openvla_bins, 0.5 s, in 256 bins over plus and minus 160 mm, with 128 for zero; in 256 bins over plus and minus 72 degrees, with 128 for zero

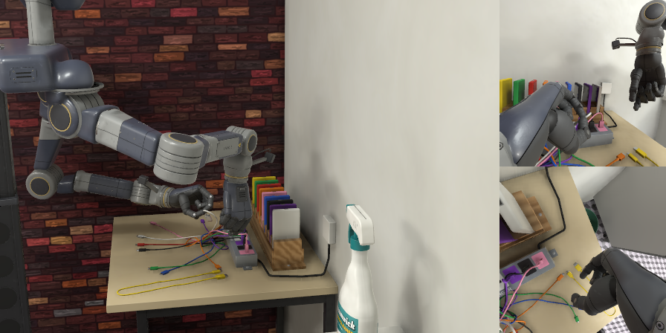R -56 152 1741, -44 62 65, 40 78 -47, 18, tips 15 24 124, 15 69 125, 7 44 74, -10 40 66, -21 40 59. L -120 133 1889, 55 63 -54, -79 61 -10, 0, tips 18 -38 106, 19 -50 108, 7 -45 63, -10 -43 56, -22 -42 51. Base. Camera 739, -1 -97 -26

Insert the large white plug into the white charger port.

128 128 128 128 128 128 48 128 128 128 128 128 128 128 128 128 128 128 128 128 128 128 117 136 132 160 170 98 0 128 128 128 128 128 128 128 128 128 128 128 128 128 128 128 128 128 128
